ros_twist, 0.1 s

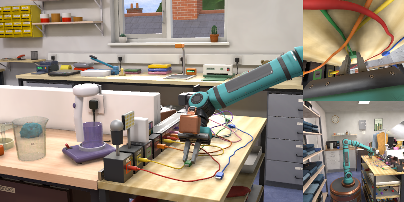R 437 401 19, -25 66 -71, -94 -35 0, 19. Base. Camera -344 1385 471, 68 -70 -19, -72 -69 -3

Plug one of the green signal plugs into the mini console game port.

twist: {linear: {x: 0.000, y: 0.000, z: 0.000}, angular: {x: 0.00, y: 0.00, z: 0.00}}
gripper: {position: 0.000}
cmd_vel: {linear: {x: 0.000, y: 0.000}, angular: {z: 0.00}}
